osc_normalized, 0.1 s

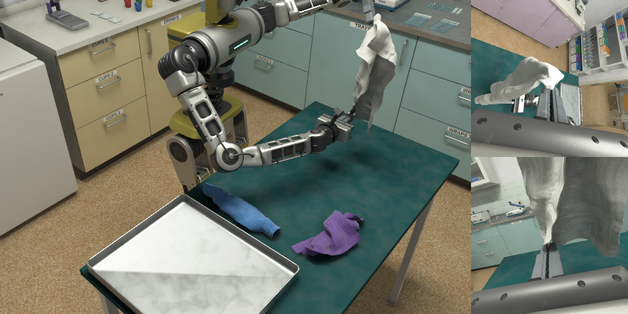R 435 179 148, 8 99 -9, 100 -8 0, 2. L 450 163 498, 53 -55 -64, -21 -82 53, 3. Base. Camera 881 -1111 1003, -45 64 -62, 81 58 1

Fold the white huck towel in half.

[0.000, 0.000, 0.000, 0.000, 0.000, 0.000, 0.95, 0.000, 0.000, 0.000, 0.000, 0.000, 0.000, 0.94, 0.000, 0.000, 0.000]
